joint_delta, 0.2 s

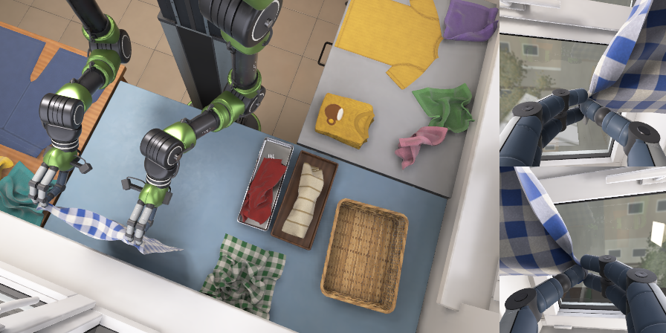R joints -19 -7 134 -13 -86 15, 569 -129 457, 99 0 -12, 12 0 99, 0, tips 0 -6 143, 12 6 144, -12 7 144. L joints -19 -6 134 -12 -87 15, 569 128 459, 99 0 -12, -12 0 -99, 0, tips 0 6 142, 12 -3 144, -12 -5 144. Torso joints 781. Base. Camera 485 386 1268, -22 -7 -97, -35 94 1

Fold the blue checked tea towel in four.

R499504504499493499500t500514493i500490495m500489495 L501503504501493497500t500487493i500510495m500510495 T525 B500500500
